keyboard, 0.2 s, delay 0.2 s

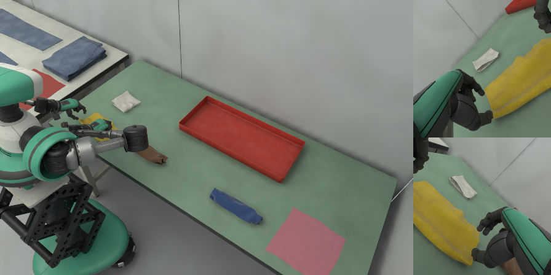R -490 1208 1069, 19 95 24, 45 -30 84, 34, tips 15 22 124, 23 72 125, 6 71 125, -10 40 66, -22 39 60. L -652 1217 1202, 18 96 20, -72 27 -64, 20, tips 15 -22 124, 15 -71 125, 6 -44 74, -10 -40 66, -21 -40 59. Base. Camera 1274, 2 76 65, 100 -3 0

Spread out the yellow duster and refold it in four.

R> a2 r7 w1 k2 q4 L> d7 r7 w8 k1 e4 j2
